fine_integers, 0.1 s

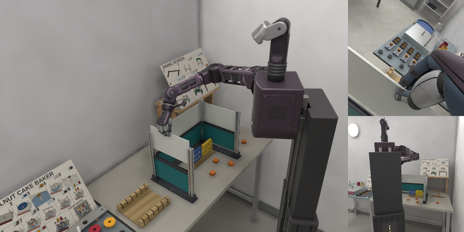R 509 -132 361, -16 10 -98, 41 91 2, 0, tips 13 33 104, 18 43 105, 4 43 105, -11 42 102, -22 42 91. Base. Camera 200 1049 1157, 20 -85 -50, -98 -19 -7
50877,-13173,36098,-6189,-29003,-906,0,1299,3282,10415,1800,4346,10504,357,4337,10454,-1055,4223,10200,-2246,4231,9114,0,0,0

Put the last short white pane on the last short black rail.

50959,-12994,33331,-6192,-29008,-894,0,1405,5956,9106,1562,2460,9464,387,3838,10181,-997,3904,10052,-2247,4243,9119,1,-6,-1
